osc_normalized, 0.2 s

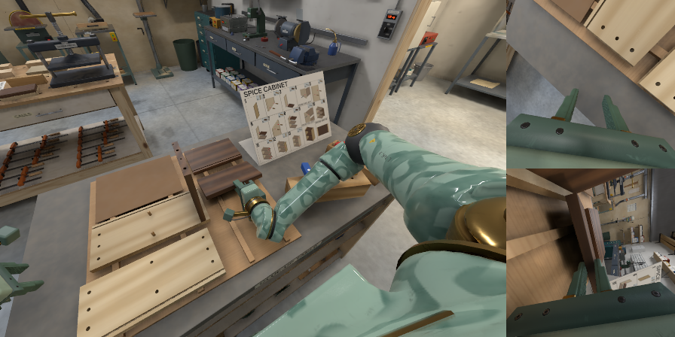R 508 -205 926, 96 -2 -28, 28 -1 96, 15. L 487 328 952, 37 -2 -93, -85 -41 -33, 45. Base. Head -30 45. Camera 119 -41 1429, 61 -35 -71, -50 -87 0

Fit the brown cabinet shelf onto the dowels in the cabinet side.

[-0.001, 0.003, 0.087, 0.000, 0.000, 0.000, 1.00, 0.000, 0.000, 0.000, 0.000, 0.000, 0.000, 0.19, 0.000, 0.000, 0.000, 0.000, 0.000]
